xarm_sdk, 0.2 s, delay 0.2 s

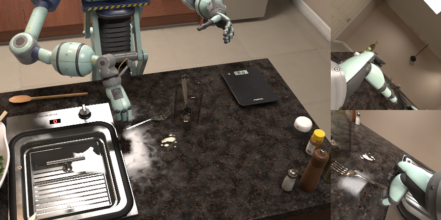R 605 -68 39, -1 12 -99, 99 10 0, 19, tips 17 23 106, 17 70 108, 7 44 75, -10 40 66. L 393 319 229, 61 -79 -7, -79 -59 -16, 96, tips 15 12 123, 21 -106 124, 4 -106 125, -13 -107 122. Camera 1706 -290 1144, -69 23 -68, 27 96 5
right.set_servo_cartesian([604.7, -68.3, 38.8, 179.8, -6.9, 95.8])
right.set_gripper_position(164)
right.move_thumb(17.3, 23.3, 106.5)
right.move_index(17.1, 70.2, 107.5)
right.move_middle(6.6, 43.7, 74.5)
right.move_ring(-9.8, 40.1, 66.2)
left.set_servo_cartesian([393.1, 319.3, 228.7, -114.0, -79.7, -118.9])
left.set_gripper_position(850)
left.move_thumb(15.0, 12.0, 123.1)
left.move_index(21.1, -105.6, 124.2)
left.move_middle(4.0, -106.2, 125.3)
left.move_ring(-12.6, -106.9, 121.5)

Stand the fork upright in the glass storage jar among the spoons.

right.set_servo_cartesian([610.4, -66.4, 26.9, 180.0, -7.9, 98.1])
right.set_gripper_position(130)
right.move_thumb(17.2, 25.3, 105.5)
right.move_index(17.1, 68.1, 106.5)
right.move_middle(6.6, 43.7, 73.5)
right.move_ring(-9.9, 40.4, 65.6)
left.set_servo_cartesian([393.1, 319.5, 228.6, -113.4, -79.7, -119.5])
